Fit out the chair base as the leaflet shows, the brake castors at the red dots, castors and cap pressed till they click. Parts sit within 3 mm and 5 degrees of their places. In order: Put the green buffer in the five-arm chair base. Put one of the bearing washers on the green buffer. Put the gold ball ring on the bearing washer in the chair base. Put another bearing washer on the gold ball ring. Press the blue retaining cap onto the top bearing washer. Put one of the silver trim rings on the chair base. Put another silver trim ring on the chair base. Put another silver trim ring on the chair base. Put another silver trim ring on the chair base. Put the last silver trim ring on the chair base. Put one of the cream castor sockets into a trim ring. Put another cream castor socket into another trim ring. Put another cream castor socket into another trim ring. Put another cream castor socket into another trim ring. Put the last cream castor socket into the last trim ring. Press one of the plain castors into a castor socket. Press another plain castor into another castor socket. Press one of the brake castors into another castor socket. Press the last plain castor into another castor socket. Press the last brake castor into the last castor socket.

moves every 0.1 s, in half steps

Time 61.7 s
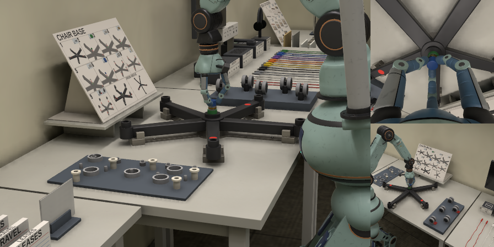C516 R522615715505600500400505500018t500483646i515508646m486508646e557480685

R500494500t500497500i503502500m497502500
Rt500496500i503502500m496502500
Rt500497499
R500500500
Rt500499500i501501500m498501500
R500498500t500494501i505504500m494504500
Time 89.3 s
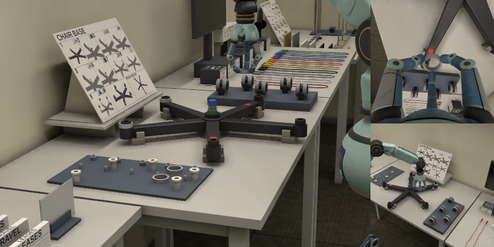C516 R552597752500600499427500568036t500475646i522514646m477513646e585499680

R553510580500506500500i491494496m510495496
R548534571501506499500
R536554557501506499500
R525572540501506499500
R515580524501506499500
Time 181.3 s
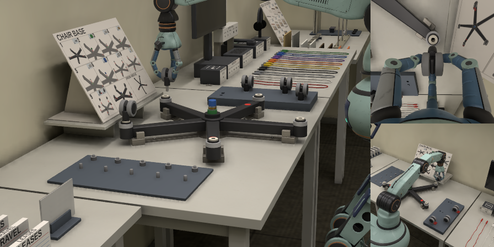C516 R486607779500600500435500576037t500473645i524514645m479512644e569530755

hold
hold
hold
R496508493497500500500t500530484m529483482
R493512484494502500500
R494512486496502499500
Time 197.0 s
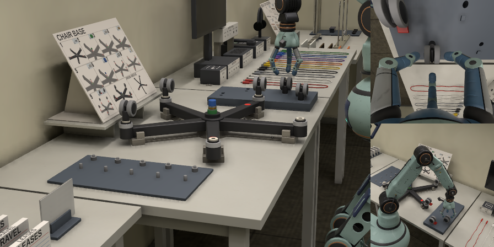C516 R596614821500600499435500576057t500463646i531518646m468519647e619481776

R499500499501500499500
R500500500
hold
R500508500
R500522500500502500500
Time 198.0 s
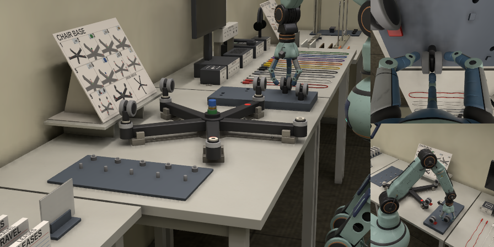C516 R596625821500600500436500577057t500463646i531518646m469519647e616487781

R500510500
Rt500511500i491495500m510494500
Rt500506497i491494496m509494496
Rt500518491i476485486m522487487
Rt500528484i465478474m534480475
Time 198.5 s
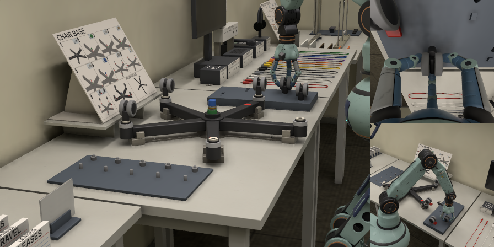C516 R596626821500600500436500577038t500471646i524514646m478512645e615488781

Rt500529485i465479475
R500490500t500531484i464477474m533482477
R500472500i465477475m532483479
R499448499i465476475
R497428491
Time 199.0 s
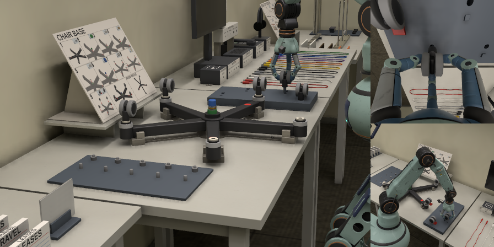C516 R596618821500600500436500577036t500473645i523515645m479512644e617484778

R490422473
R481428449
R474446428
R472466412i466475474
R471480402
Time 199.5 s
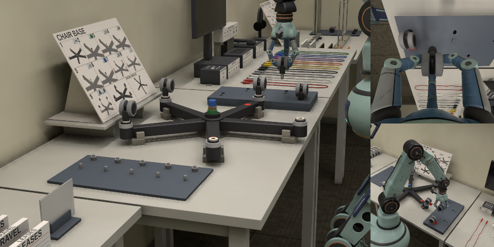C516 R590603803500600500436500577036t500472645i523514645m479512644e622473761

R473490398497498500500
R475496398
R480498399
R482498397
R487498395
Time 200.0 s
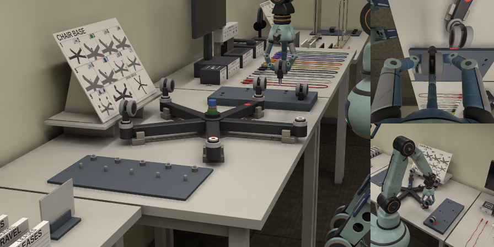C516 R584602778500600500435500576036t500472645i523514645m480512644e624468747

R488498394i466474474m532484480
R491498394
R494498394
R498498395
R499498394
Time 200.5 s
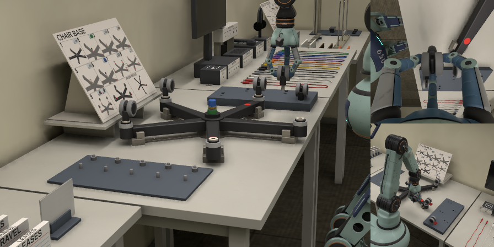C516 R582601747500600500435500576036t500472645i525513646m481512644e628465738

R502498394m530483480
R506498393
R509498393
R511498394
R514500394i465474473m529483481
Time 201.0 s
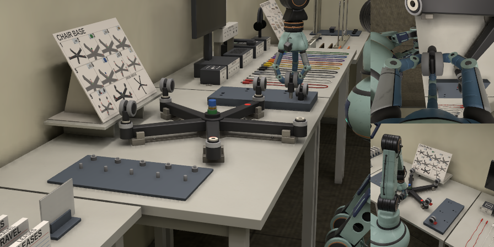C516 R585600718500600500435500576036t500472645i525513646m481512644e630464731

R515506398496498499500
R516514405
R513522425
R509528455
R504524479m528483482
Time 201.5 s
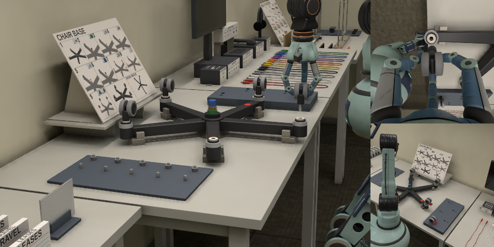C516 R588605699500600499435501576036t500472645i525513646m481512644e624466724

R501512493
hold
hold
R499506490496504501500
R494512483494508503500
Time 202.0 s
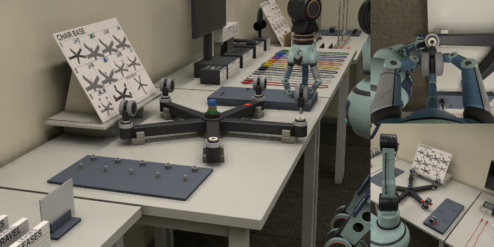C516 R588607697500600496436502577036t500472645i525513646m481512645e622467722

R496512484t501531484m527483483
R497508491
R500508497
R500510500
R500514500
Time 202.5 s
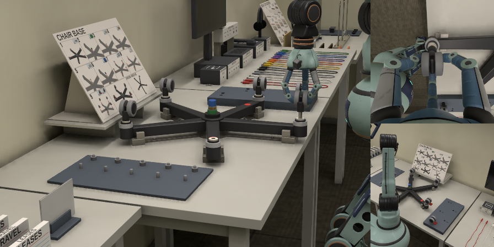C516 R587610696499600496437503578036t500472645i524513646m480512645e619468720

R500516500
R500512500
Rt501531484i465474472m526484484
hold
hold
hold
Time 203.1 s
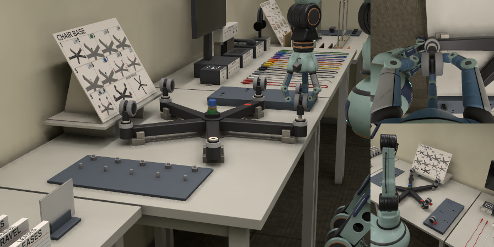C516 R587612696499600496437503578037t500472645i524513646m480512645e616470719

R500508500
R500518500
R499522499
R500518500t501531484m525484485
R499518499
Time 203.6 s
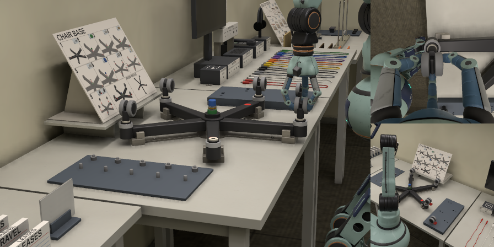C516 R587615696499600496437503578036t500472645i524513645m480512645e613471718

R499522499
R497520500t500530485i463479476m532481477
hold
R497510500503500500500
R497500500
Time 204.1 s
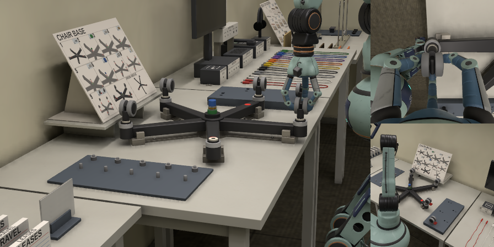C516 R588615696499600496437503578036t500472645i524514645m481512644e613471718

R496494499501500499500
R497492500
R497492500
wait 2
Rt500516494i480488491m518489491
Rt500501500i499500500m501500500
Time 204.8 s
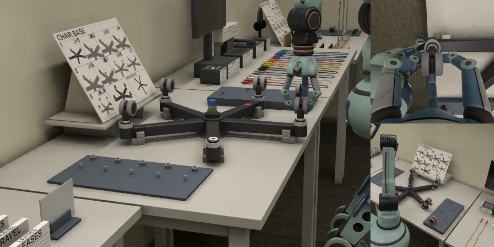C516 R588615696499600496437503577037t500472645i524514646m480512645e614471718

Rt500498500i502501500m498501500
Rt500496500i503502500m497502500
Rt500495500i505503500m493504500
Rt500494500m491505500
Rm491505500
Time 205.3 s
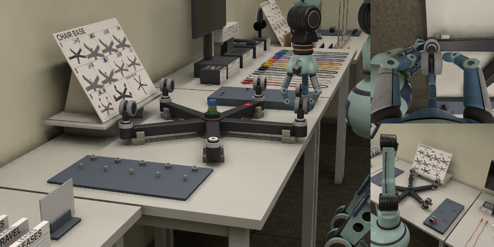C516 R587614696499600496437502578050t500465646i529517646m473515646e614471718

Rt500499500m496503500
R500490500i502501500m498501500
R500472500
R500454500
R500444503t500499500
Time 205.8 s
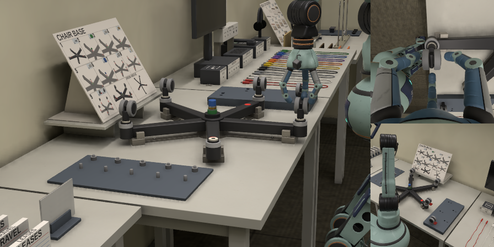C516 R587608696499600496437502578056t500464646i531519646m468518646e620468721

R496450518
R486468545
R478488572501500499500m500500501
R478502592
R482508602
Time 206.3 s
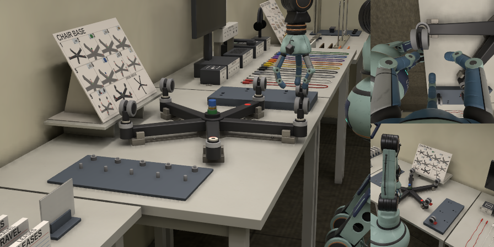C516 R583601710499600496437503578057t500463646i531519646m468518647e627465729

R488512607
R492514609503498500500
R498514609
R505514608506500500500
R513516608
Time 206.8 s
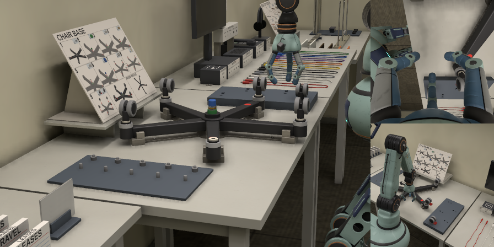C516 R582604739500600497437502577057t500463646i531519646m468518647e625466736

R520516606
R526514606
R532514603
R537516604
R543516601504498499500
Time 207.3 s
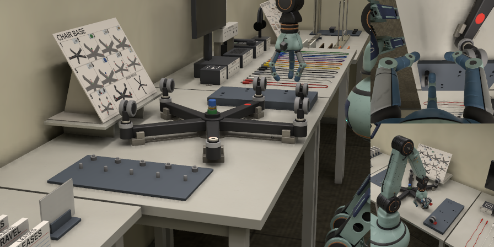C516 R589608767499600497437502577057t500463646i532519646m468518647e623468746

R549516595
R553516591
R556518582504500499500
R549518567
R536518546
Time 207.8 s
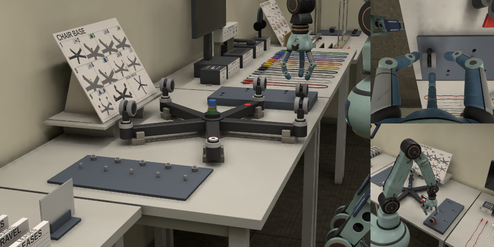C516 R603612790500600499436501577057t500463646i532519646m468518647e624471759

R522514528
hold
hold
R501502499
hold
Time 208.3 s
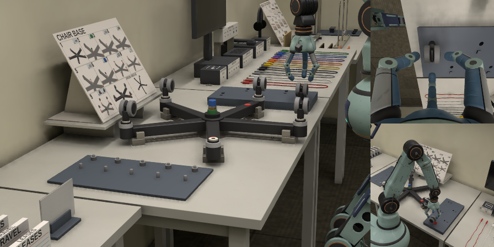C516 R606614794500600500436500577057t500463646i532519646m468518647e623472762

hold
R500514500
R500530500500498500500
R499540501
R499542501
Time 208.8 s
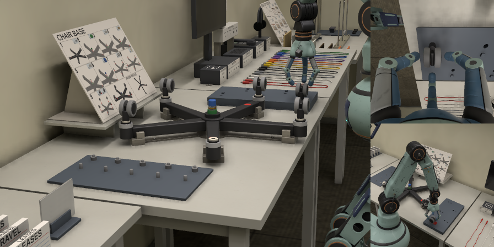C516 R606620794500600500435500576057t500463646i532519646m468518647e620476766

R500536500
R500526500t500505500i495497500m506497500
R500514500t500511500i490494500m511494500
Rt500511500i490494500
Rt500506501i496497500m505497500
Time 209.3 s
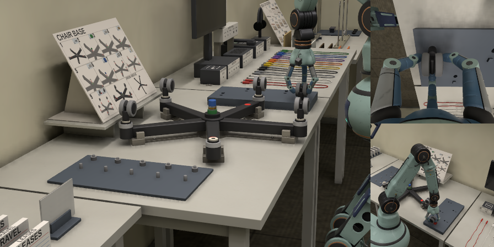C516 R606626794500600500435500576042t500470647i526515647m476514647e617480771

Rt500505498i493495497m507496497
Rt500517492i478486488m522487488
Rt500528485i466479477m534480476
R500498500t500531484i463478474m536479474
R500480500t500531484i463477474
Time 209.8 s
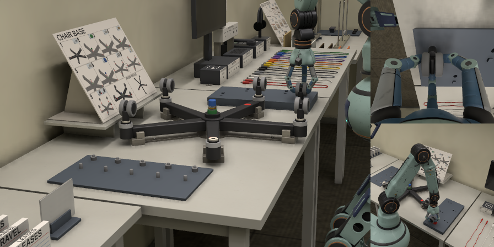C516 R606626794500600500435500576037t500473646i524515646m480512645e617480770

R499462499m533481477
R492454486
R480458469
R465468442
R451476419
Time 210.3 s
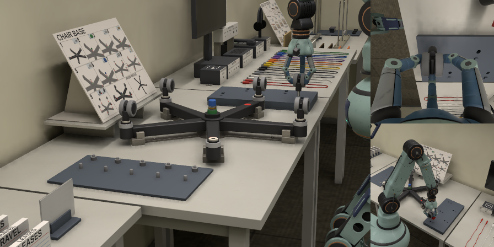C516 R601615787500600500435500576036t500473646i523515646m480512645e621472759

R447484409
R443490405i464476474
R441492403
R443494405
R443494402
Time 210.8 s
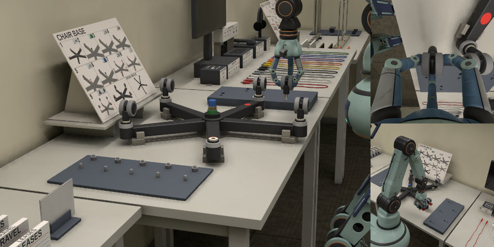C516 R588612764500600501435500576036t500473646i523515646m480512645e618470745

R443492405
R441492403i465475474
R441494403497500500500
R441494403
R441494403
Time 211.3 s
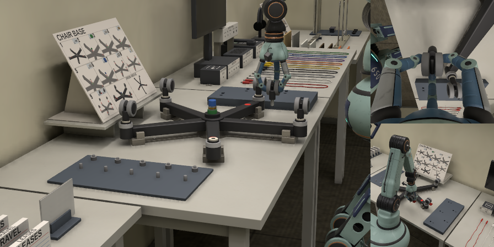C516 R571610736501600501435500576036t500473646i524514646m480512645e612471735

R441494403
R441494403
R441494403i465475473m533482478
R441494403497498500500
R443494405
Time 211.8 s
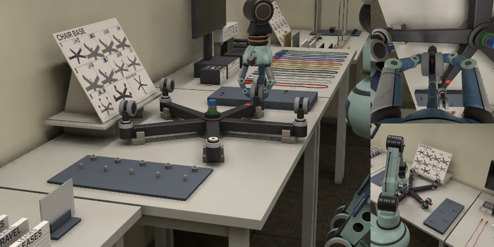C516 R555608710501600500435500576036t500472646i524514646m480512645e604476724

R443494405497500500500
R441494403
R441494403
R441492403
R443492405t500531483i464475473m531482479
